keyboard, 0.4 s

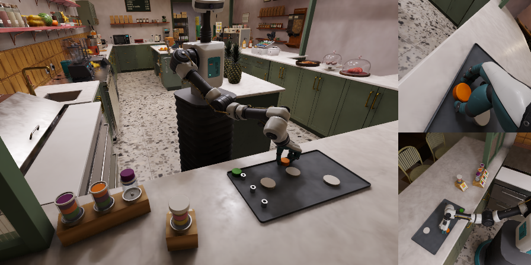R 374 559 732, 1 100 0, 92 -1 38, 42, tips 15 18 124, 24 75 125, 6 75 126, -10 40 66, -22 39 60. Base. Camera 580, -1 48 88, 100 2 0

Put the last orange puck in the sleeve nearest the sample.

> x5 thumb -1 -2 0 index 0 -6 0
